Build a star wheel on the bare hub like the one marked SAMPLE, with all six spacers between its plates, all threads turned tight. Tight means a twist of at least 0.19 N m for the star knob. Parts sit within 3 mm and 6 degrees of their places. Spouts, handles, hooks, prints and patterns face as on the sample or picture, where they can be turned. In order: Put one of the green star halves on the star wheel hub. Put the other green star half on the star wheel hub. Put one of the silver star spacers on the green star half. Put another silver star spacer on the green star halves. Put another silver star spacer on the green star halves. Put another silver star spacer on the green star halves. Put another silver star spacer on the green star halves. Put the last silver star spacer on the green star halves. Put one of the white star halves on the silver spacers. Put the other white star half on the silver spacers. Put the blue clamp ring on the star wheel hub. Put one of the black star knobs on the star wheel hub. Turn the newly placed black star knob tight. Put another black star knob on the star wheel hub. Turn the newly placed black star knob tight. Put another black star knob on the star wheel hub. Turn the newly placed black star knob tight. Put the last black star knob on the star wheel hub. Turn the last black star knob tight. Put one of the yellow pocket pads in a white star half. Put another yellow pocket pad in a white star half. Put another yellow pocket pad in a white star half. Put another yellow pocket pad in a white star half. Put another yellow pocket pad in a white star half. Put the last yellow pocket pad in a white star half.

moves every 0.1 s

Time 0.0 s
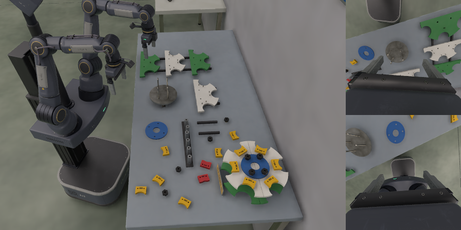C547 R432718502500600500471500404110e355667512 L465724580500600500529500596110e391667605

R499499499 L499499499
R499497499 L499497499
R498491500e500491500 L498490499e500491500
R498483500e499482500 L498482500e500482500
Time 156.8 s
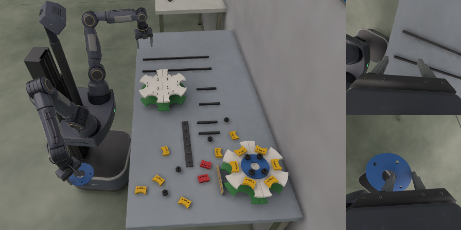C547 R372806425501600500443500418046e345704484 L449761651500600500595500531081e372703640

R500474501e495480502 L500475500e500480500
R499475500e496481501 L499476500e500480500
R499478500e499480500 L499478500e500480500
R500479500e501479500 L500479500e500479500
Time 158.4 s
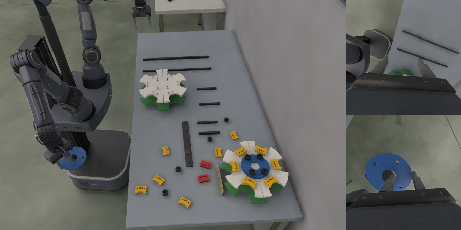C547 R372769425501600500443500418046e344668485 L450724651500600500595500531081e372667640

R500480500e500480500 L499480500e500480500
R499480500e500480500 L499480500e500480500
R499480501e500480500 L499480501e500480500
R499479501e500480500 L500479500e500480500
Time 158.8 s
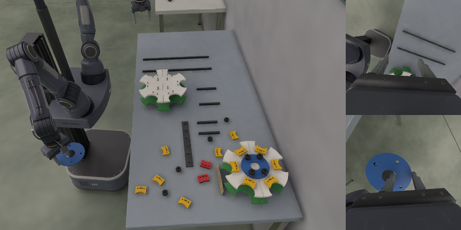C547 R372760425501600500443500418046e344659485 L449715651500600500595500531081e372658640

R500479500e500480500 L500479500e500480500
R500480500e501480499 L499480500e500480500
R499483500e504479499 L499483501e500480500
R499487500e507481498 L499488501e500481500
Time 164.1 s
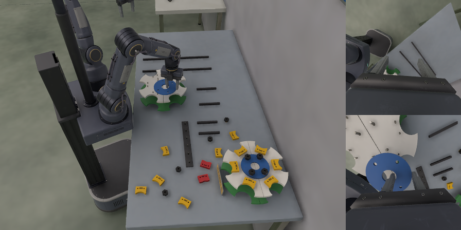C547 R495753538500600500597500474046e456648489 L427705655500600500566500576081e366647606

R490516560501480500500
R490516553501483500500
R491515544501486500500
R494515526501491499500
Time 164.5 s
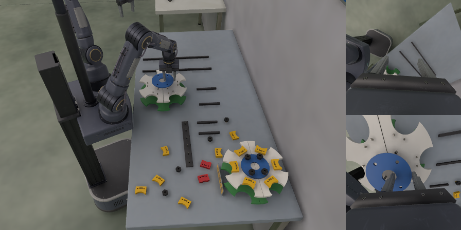C547 R491760562500600500600500501046e463653507 L427705655500600500566500576081e366647606

R497514512501495499500
R499508502
hold
hold
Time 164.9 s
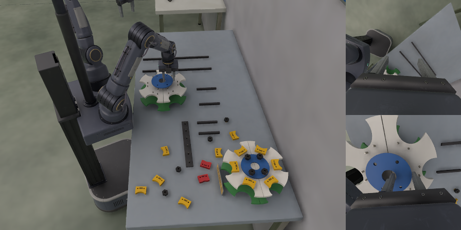C547 R491764566501600501600499505046e464655511 L427705655500600500566500576081e366647606

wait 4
R499499498
hold
hold
hold
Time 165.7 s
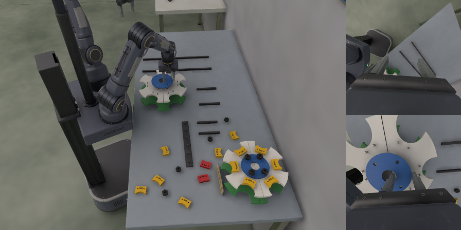C547 R491764565501600501600499505046e464655510 L427705655500600500566500576081e366647606

R500500499500500501500
R501502498
R501504498
R500505498
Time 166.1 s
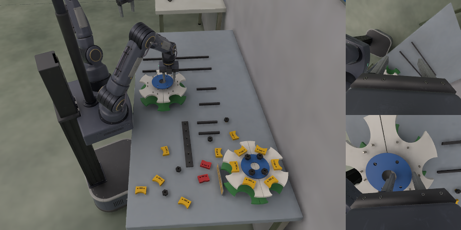C547 R491766565500600500600500505046e465656511 L427705655500600500566500576081e366647606

R500505499
R500505499
R500504498
R500504498
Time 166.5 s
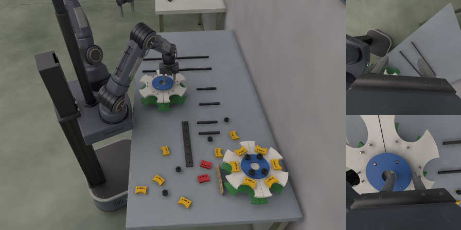C547 R491768565500600500600500505046e466657512 L427705655500600500566500576081e366647606

R499503500
hold
R498500499
R499500497
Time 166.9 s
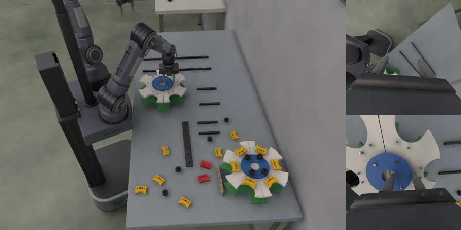C547 R491769565500600501600500505046e466657513 L427705655500600500566500576081e366647606

R500500497
R502501499
R501502500
R499503499
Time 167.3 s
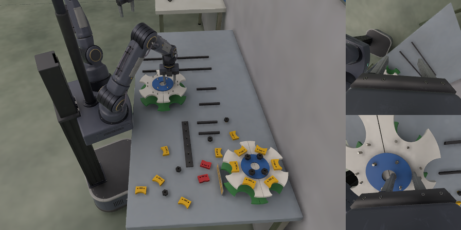C547 R491770565500600500600500505046e467657513 L427705655500600500566500576081e366647606

R499502499500500500500
hold
hold
R499499499500500500511
hold
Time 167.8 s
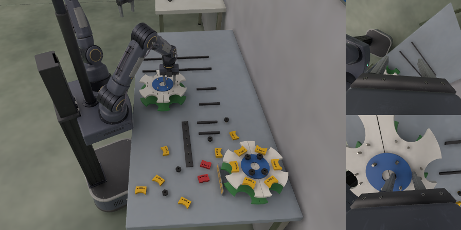C547 R491770565500600500600500505046e467658513 L427705655500600500566500576081e366647606

hold
hold
hold
hold
R499490499
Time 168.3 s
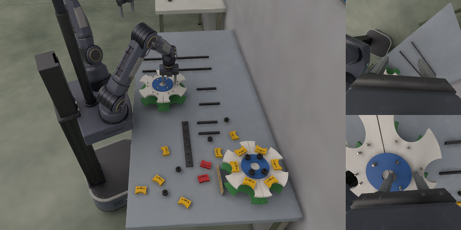C547 R491770565500600500600500505057e467658513 L427705655500600500566500576081e366647606

R501481496500501500484
R509476484500502500500
R519477470500504500500
R528487457500505500500
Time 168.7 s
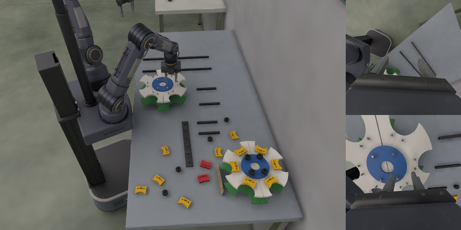C547 R495761559500600500600500502041e465654505 L427705655500600500566500576081e366647606

R534498449500506500500
R535505447500507500500
R535509446500507500500
R534511447500506500500
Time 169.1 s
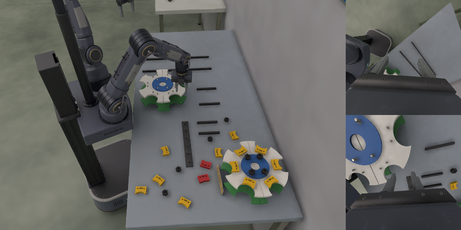C547 R510763536499600500600501492041e467654493 L427705655500600500566500576081e366647606

R535513446500506500500
R534515448500506500500
R534517448499507499500
R534519449499507499500
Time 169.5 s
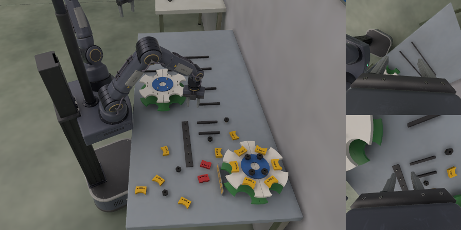C547 R526769513499600500598501482041e474659485 L427705655500600500566500576081e366647606

R532520450500506500500
R532522450500506500500
R531524452500506499500
R528525458500505499500
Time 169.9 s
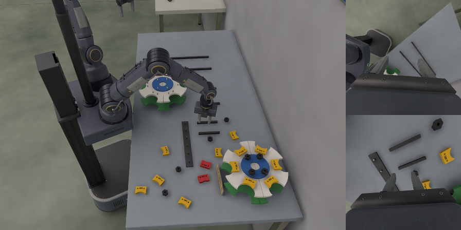C547 R540779491499600500596501473041e484668479 L427705655500600500566500576081e366647606

R522523465499504500500
R514520478499503500500
R506515490
R501508497
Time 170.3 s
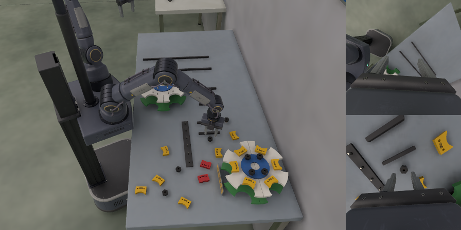C547 R547789480499600500595501469041e490677476 L427705655500600500566500576081e366647606

R499502500500500499500
hold
hold
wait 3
R499499501
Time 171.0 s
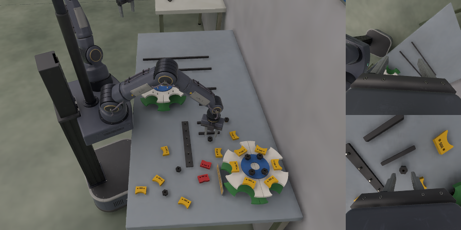C547 R547789481499600500595501469041e490677476 L427705655500600500566500576081e366647606

hold
R499499500
hold
hold
R499502500500508500500
